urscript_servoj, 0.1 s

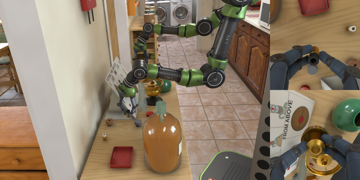R joints -24 48 47 24 -62 141, 710 108 232, 0 0 -100, -53 -85 0, 24, tips 0 -21 146, 12 19 146, -12 20 146. L joints 41 7 99 9 -68 152, 453 550 156, -7 13 -99, 96 30 -2, 10, tips 0 14 145, 12 -12 146, -12 -12 147. Torso joints 687. Base. Camera -274 1306 777, 60 -68 -43, -77 -63 -7
servoj([-0.4243, 0.8324, 0.8236, 0.4215, -1.0826, 2.4642]) # right
rq_move(207) # right
set_thumb([0.000, -0.021, 0.146]) # right
set_index([0.012, 0.019, 0.146]) # right
set_middle([-0.012, 0.020, 0.146]) # right
servoj([0.7174, 0.1176, 1.7349, 0.1640, -1.1794, 2.6589]) # left
rq_move(236) # left
set_thumb([0.000, 0.014, 0.145]) # left
set_index([0.012, -0.012, 0.146]) # left
set_middle([-0.012, -0.012, 0.147]) # left
set_torso([0.687])
set_base([0.000, 0.000, 0.0000])

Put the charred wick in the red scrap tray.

rq_move(239) # right
set_thumb([0.000, -0.006, 0.141]) # right
set_index([0.012, 0.007, 0.142]) # right
set_middle([-0.012, 0.006, 0.141]) # right
servoj([0.8233, 0.1668, 1.5766, 0.1799, -1.0567, 2.6003]) # left
rq_move(255) # left
set_thumb([0.000, 0.007, 0.142]) # left
set_index([0.012, -0.005, 0.143]) # left
set_middle([-0.012, -0.004, 0.144]) # left
set_base([0.000, 0.000, -0.0001])
